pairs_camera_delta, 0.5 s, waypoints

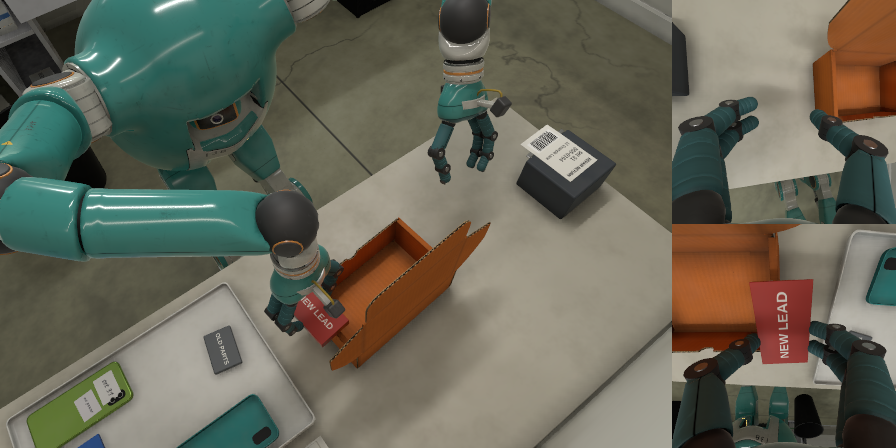R -40 122 728, 6 53 85, -73 60 -32, 50, tips 0 -34 145, 12 33 147, -12 33 147. L 211 -95 807, 11 86 50, -82 36 -44, 56, tips 0 37 145, 12 -36 147, -12 -36 147. Base. Camera 794, -5 -51 -86

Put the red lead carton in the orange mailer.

R: position x=+94 y=-57 z=+34 rotation rx=+0.2 ry=+1.9 rz=+1.9 grip=-15 thumb thumb_x=+0 thumb_y=+14 thumb_z=-3 index index_x=+0 index_y=-11 index_z=-2 middle middle_x=+0 middle_y=-11 middle_z=-2 | L: position x=+0 y=+0 z=+1 grip=+1 thumb thumb_x=+0 thumb_y=+0 thumb_z=+0 index index_x=+0 index_y=+0 index_z=+0 middle middle_x=+0 middle_y=+0 middle_z=+0 | base forward=+0 left=+0 turn_left=+0.0
